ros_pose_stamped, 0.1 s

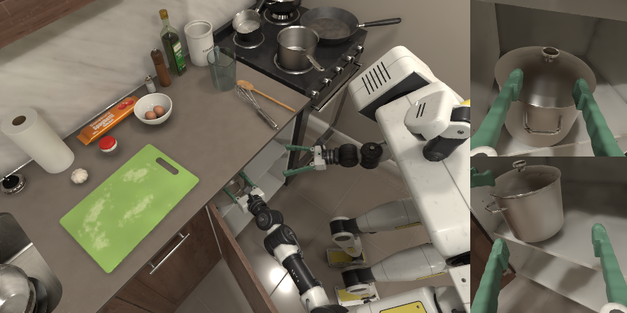R 379 -347 559, 92 -22 -33, -23 -97 0, 124. L 624 -245 608, 50 -83 -23, -86 -51 -1, 76. Camera 589 347 1622, 1 -57 -82, -100 6 -5
right_pose: {position: {x: 0.3793, y: -0.3473, z: 0.5589}, orientation: {x: 0.809, y: -0.097, z: 0.575, w: 0.067}}
right_gripper: {position: 0.1238}
left_pose: {position: {x: 0.6241, y: -0.2449, z: 0.6078}, orientation: {x: 0.682, y: -0.389, z: 0.540, w: 0.303}}
left_gripper: {position: 0.0764}

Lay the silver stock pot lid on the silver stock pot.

right_pose: {position: {x: 0.3792, y: -0.3475, z: 0.5587}, orientation: {x: 0.809, y: -0.098, z: 0.575, w: 0.067}}
left_pose: {position: {x: 0.6004, y: -0.2044, z: 0.6062}, orientation: {x: 0.691, y: -0.398, z: 0.525, w: 0.298}}
